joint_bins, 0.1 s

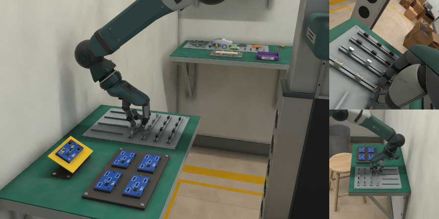R joints 85 89 37 91 -169, 84 -530 19, -11 1 -99, 7 100 0, 4, tips 15 33 124, 16 61 125, 6 44 74. Torso joints 755. Base. Camera 845 -250 427, -88 -23 -41, -25 97 0

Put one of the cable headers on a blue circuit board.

128 128 129 128 128 12 128 128 128 128 128 128 128 128 128 128 128 128 128
